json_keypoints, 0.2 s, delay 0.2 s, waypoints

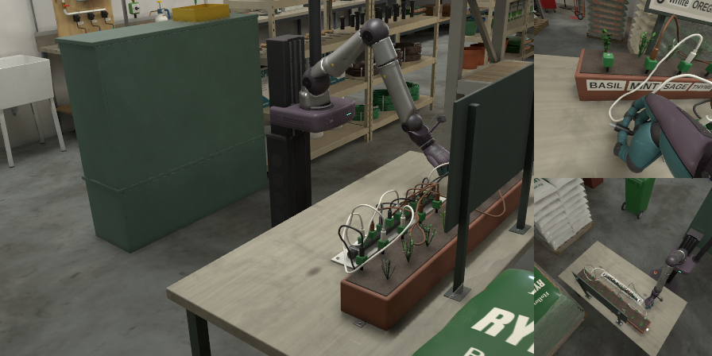R 632 49 56, 19 37 -91, 89 -46 0, 0, tips 18 36 106, 19 57 108, 7 45 62, -10 43 56, -22 42 51. Base. Camera 1424 -1751 845, -64 67 -38, 74 67 -6
{"arm": {"points": [609.1, 4.3, 164.8, 623.4, 53.7, 55.9, 641.4, 44.5, 56.0], "thumb": [17.7, 35.8, 105.7], "index": [18.9, 57.2, 107.5], "middle": [6.6, 45.0, 62.4], "ring": [-9.9, 43.1, 55.7], "little": [-22.0, 41.9, 50.7]}, "base": [0.0, 0.0, 0.000]}

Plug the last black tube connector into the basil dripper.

{"arm": {"points": [629.8, 1.7, 225.7, 625.7, 53.6, 117.1, 645.6, 51.4, 117.2], "thumb": [20.0, 51.5, 96.2], "index": [21.5, 41.3, 97.7], "middle": [6.6, 44.3, 62.8], "ring": [-10.0, 43.7, 55.4], "little": [-21.3, 41.2, 51.2]}, "base": [-0.1, 0.8, 0.000]}
